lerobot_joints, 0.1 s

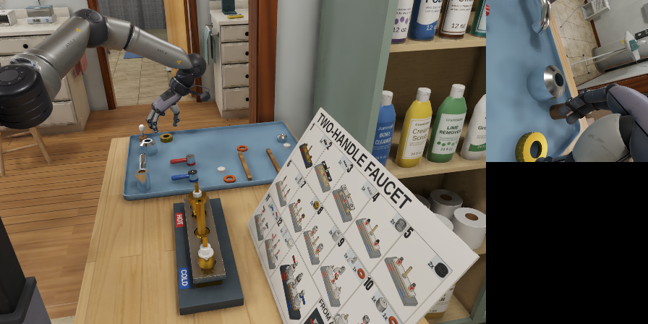R joints 110 18 -57 75 62 -99 166, 387 -421 941, 21 8 -98, -35 94 0, 50, tips 12 8 105, 20 71 105, 5 71 105, -9 34 55. Torso joints 800. Base. Camera -715 -450 1438, 85 -16 -50, -19 -98 -1
{"j1.pos": 109.9, "j2.pos": 18.1, "j3.pos": -57.3, "j4.pos": 74.6, "j5.pos": 62.3, "j6.pos": -99.3, "j7.pos": 166.2, "grip.pos": 62, "thumb_x.pos": 12.2, "thumb_y.pos": 8.0, "thumb_z.pos": 104.6, "index_x.pos": 20.2, "index_y.pos": 70.7, "index_z.pos": 105.3, "middle_x.pos": 5.5, "middle_y.pos": 70.8, "middle_z.pos": 105.4, "ring_x.pos": -8.7, "ring_y.pos": 33.5, "ring_z.pos": 55.4, "t1.pos": 800.1, "forward.pos": 0.0, "left.pos": 0.0, "turn_left.pos": 0.0}

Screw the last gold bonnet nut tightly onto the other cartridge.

{"j1.pos": 106.2, "j2.pos": 19.8, "j3.pos": -53.7, "j4.pos": 69.3, "j5.pos": 64.1, "j6.pos": -97.8, "j7.pos": 167.8, "grip.pos": 63, "thumb_x.pos": 12.4, "thumb_y.pos": 7.7, "thumb_z.pos": 104.6, "index_x.pos": 20.2, "index_y.pos": 70.9, "index_z.pos": 105.3, "middle_x.pos": 5.4, "middle_y.pos": 71.4, "middle_z.pos": 105.4, "ring_x.pos": -8.8, "ring_y.pos": 34.3, "ring_z.pos": 54.9, "t1.pos": 800.1, "forward.pos": 0.3, "left.pos": 0.0, "turn_left.pos": 0.0}
